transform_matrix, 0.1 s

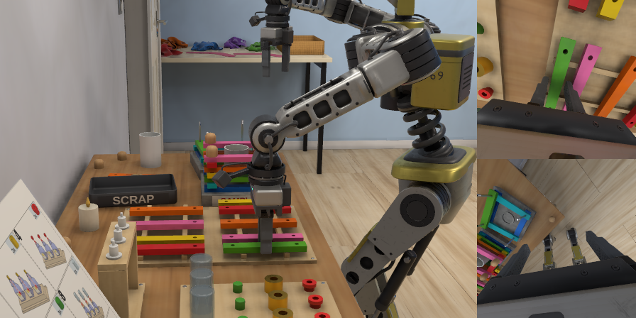R 402 -30 243, 0 0 -100, 0 -100 0, 110. L 91 624 25, -1 0 -100, 56 -83 0, 32. Base. Camera -416 1614 509, 48 -83 -28, -87 -50 1
right matrix: 1.000 0.000 0.000 0.402 0.000 -1.000 0.000 -0.030 0.000 0.000 -1.000 0.243; gripper: 0.110
left matrix: 0.831 0.557 -0.006 0.091 0.557 -0.831 0.002 0.624 -0.003 -0.005 -1.000 0.025; gripper: 0.032
base: 0.000 0.000 0.000

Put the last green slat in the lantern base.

left gripper: 0.000
